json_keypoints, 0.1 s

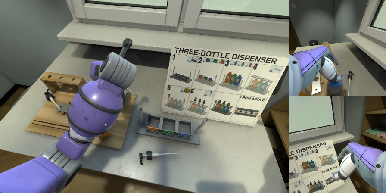R 408 -449 243, 45 45 -78, 71 -70 0, 31, tips 15 15 124, 15 78 125, 6 43 74, -10 40 66. L 523 155 202, 59 -12 -80, -19 -98 1, 24, tips 15 -19 124, 16 -74 126, 6 -44 74, -10 -40 66. Base. Head 3 54. Camera 148 4 572, 58 3 -81, 5 -100 0
{"right": {"points": [354.1, -502.6, 336.1, 389.6, -431.2, 242.9, 425.7, -466.8, 243.1], "thumb": [14.7, 15.0, 124.2], "index": [15.2, 77.8, 125.3], "middle": [6.3, 43.5, 73.9], "ring": [-10.0, 40.3, 65.8]}, "left": {"points": [452.4, 169.5, 297.8, 518.9, 132.8, 202.3, 527.4, 176.3, 201.8], "thumb": [15.2, -19.4, 124.5], "index": [15.6, -73.7, 125.8], "middle": [6.4, -43.7, 73.9], "ring": [-9.9, -40.0, 65.7]}, "base": [0.0, 0.0, 0.000], "head": [0.051, 0.948]}

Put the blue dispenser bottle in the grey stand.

{"right": {"points": [354.3, -502.6, 335.8, 389.9, -431.3, 242.7, 425.6, -466.5, 242.9], "middle": [6.3, 43.4, 73.6], "ring": [-10.0, 40.3, 65.9]}, "left": {"points": [445.1, 151.1, 284.4, 517.0, 130.5, 188.1, 515.9, 174.4, 187.9], "thumb": [15.4, -19.3, 124.5], "ring": [-9.9, -40.1, 65.3]}, "base": [-0.2, 0.3, 0.000], "head": [0.049, 0.946]}
